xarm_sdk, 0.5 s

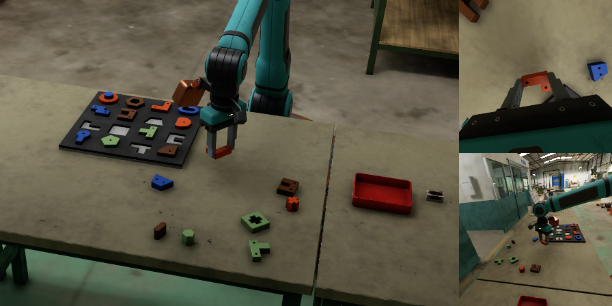R 746 -132 73, 0 0 -100, 70 -72 0, 51. Camera 2238 -70 1040, -84 -2 -55, -7 100 6
arm.set_servo_cartesian([745.9, -132.5, 72.8, -179.9, -0.2, 44.1])
arm.set_gripper_position(394)

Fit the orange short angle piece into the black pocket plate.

arm.set_servo_cartesian([696.4, -267.2, 73.7, -180.0, 0.4, 25.0])
arm.set_gripper_position(317)
